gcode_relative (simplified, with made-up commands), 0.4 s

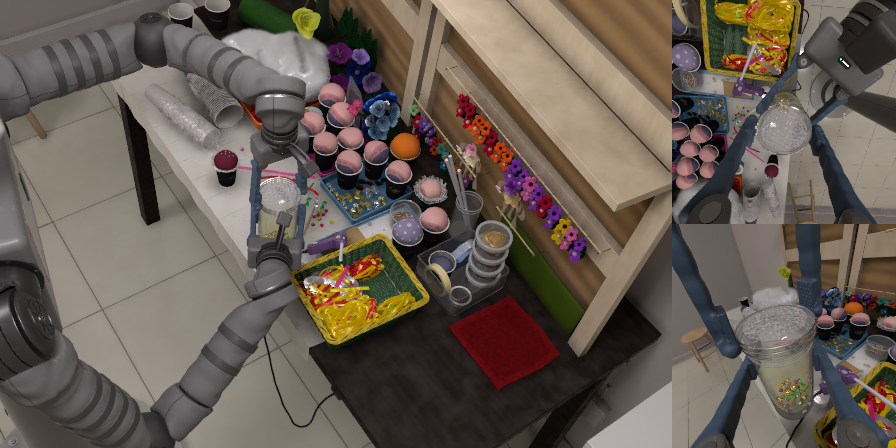R 547 38 946, 37 87 -31, 92 -39 0, 77. L 545 33 1015, 0 0 -100, -100 -9 0, 82. Camera 182 -908 2234, 28 54 -79, 92 -38 7

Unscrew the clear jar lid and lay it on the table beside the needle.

T1 G91 G1 X0.0 Y0.0 Z0.0 A0.0 B0.0 C0.0 S67.7
T2 G91 G1 X-0.1 Y0.2 Z0.3 A0.0 B0.2 C47.1 S74.1
